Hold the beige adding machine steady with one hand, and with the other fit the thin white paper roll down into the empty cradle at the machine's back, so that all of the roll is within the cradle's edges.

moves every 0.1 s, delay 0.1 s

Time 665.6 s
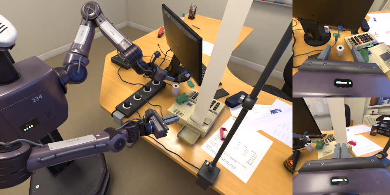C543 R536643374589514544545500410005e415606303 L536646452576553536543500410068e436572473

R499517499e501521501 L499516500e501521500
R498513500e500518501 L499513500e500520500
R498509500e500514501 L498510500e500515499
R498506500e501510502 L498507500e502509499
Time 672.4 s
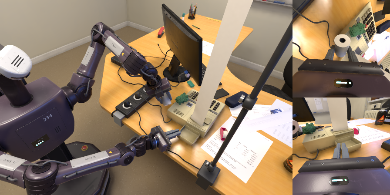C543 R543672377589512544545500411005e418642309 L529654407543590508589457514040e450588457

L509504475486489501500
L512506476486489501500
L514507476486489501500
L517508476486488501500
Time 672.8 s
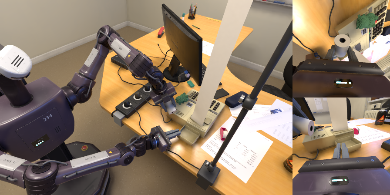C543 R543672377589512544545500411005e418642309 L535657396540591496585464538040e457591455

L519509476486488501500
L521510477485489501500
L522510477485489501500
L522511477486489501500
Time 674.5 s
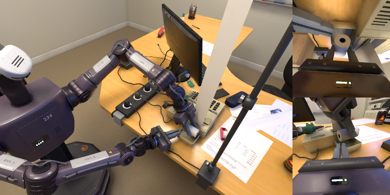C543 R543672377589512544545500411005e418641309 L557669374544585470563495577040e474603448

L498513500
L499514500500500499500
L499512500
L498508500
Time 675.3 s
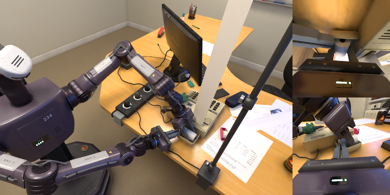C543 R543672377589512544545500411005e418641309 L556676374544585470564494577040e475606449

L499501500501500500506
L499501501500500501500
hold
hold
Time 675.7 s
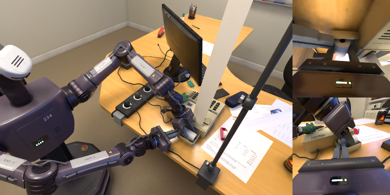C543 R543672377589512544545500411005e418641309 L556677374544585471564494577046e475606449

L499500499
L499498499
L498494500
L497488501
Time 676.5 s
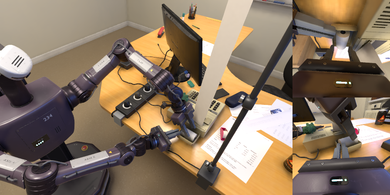C543 R542672377589513544545500411005e417640308 L554664373544585470564494577046e472601449

R479476490 L493467492
R469472485 L494478495
R472478486 L497489498
R480487491 L498497500
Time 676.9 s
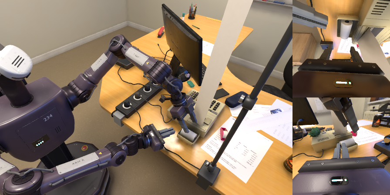C543 R531662371589514544544500410005e412631296 L552654371544585470564494577060e470597446

R489494496
hold
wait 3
R499499500
R500499500
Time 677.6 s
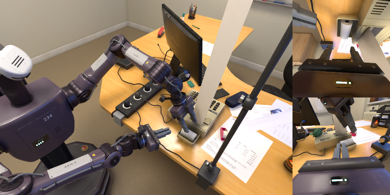C543 R529661370589514544545500411005e410630293 L552654371544585470564494577060e470597447

hold
hold
hold
hold
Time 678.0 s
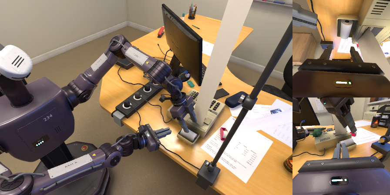C543 R529661371589514544545500411005e410630294 L552654371544585470564494577060e470597447

hold
hold
hold
hold
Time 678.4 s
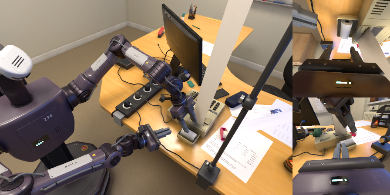C543 R529661371589514544545500411005e410630294 L552654371544585470564494577060e470597447

done
